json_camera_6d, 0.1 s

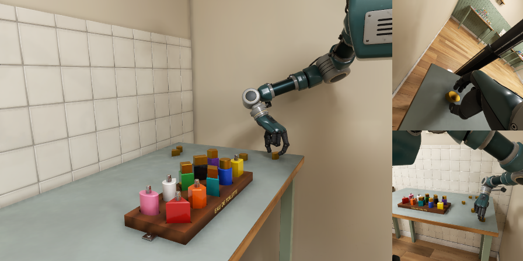R 304 77 1094, 2 98 18, 72 12 -69, 34, tips 15 22 124, 23 70 126, 6 71 125, -10 40 66, -21 39 60. Base. Camera 316, -3 -98 -18
{"arm": {"position": [0.304, 0.077, 1.094], "rotation": [0.696, -0.142, 0.704, 0.718, 0.115, -0.686], "gripper": 0.034, "thumb": [0.015, 0.022, 0.124], "index": [0.023, 0.070, 0.126], "middle": [0.006, 0.071, 0.125], "ring": [-0.010, 0.040, 0.066], "little": [-0.021, 0.039, 0.060]}, "base": [0.000, 0.000, 0.000]}

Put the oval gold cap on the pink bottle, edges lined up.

{"arm": {"position": [0.305, 0.091, 1.097], "rotation": [0.696, -0.142, 0.704, 0.718, 0.117, -0.686], "gripper": 0.013, "thumb": [0.015, 0.034, 0.124], "index": [0.023, 0.057, 0.126], "middle": [0.006, 0.059, 0.125], "ring": [-0.010, 0.040, 0.066], "little": [-0.021, 0.039, 0.060]}, "base": [0.000, 0.000, 0.000]}
